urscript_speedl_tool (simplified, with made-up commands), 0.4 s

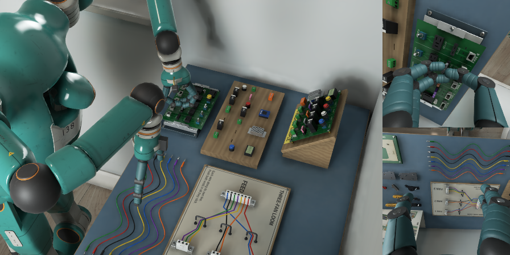R -50 1097 1015, 0 100 0, 24 0 97, 126, tips 0 -75 146, 12 74 147, -12 74 147. L 35 1319 1526, 22 97 -8, -97 23 2, 0, tips 0 6 128, 12 -10 130, -12 0 127. Base. Camera 1357, 3 68 73, 100 -5 0

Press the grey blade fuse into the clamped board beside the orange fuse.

right: speedl(in_tool([0.000, 0.000, 0.000, 0.00, 0.00, 0.00]), a=5)
right: rq_move(0)
right: set_thumb([0.000, 0.000, 0.000])
right: set_index([0.000, 0.000, 0.000])
right: set_middle([0.000, 0.000, 0.000])
left: speedl(in_tool([-0.001, 0.001, 0.002, 0.00, 0.00, 0.00]), a=5)
left: rq_move(255)
left: set_thumb([0.000, 0.011, 0.010])
left: set_index([0.000, -0.010, 0.005])
left: set_middle([0.000, -0.007, 0.006])
set_base([0.000, 0.000, 0.000])
